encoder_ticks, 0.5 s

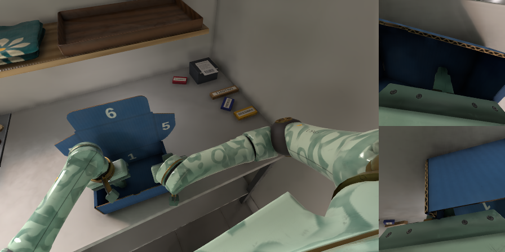R joints 48 30 -87 109 39 -102 124, 430 -110 32, 56 -8 -82, 14 99 0, 9. L joints 36 12 -48 86 68 -108 74, 448 54 15, 4 -16 -99, 13 98 -15, 0. Torso joints 332. Base. Camera 131 -36 622, 55 -29 -78, -47 -88 0
2589,2386,1057,3288,2489,893,3460,9,2458,2182,1500,3022,2826,814,2887,0,332,0,0,2048

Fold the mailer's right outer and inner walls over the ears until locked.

2589,2386,1047,3271,2469,926,3450,7,2455,2181,1497,3007,2812,834,2872,0,331,0,0,2048
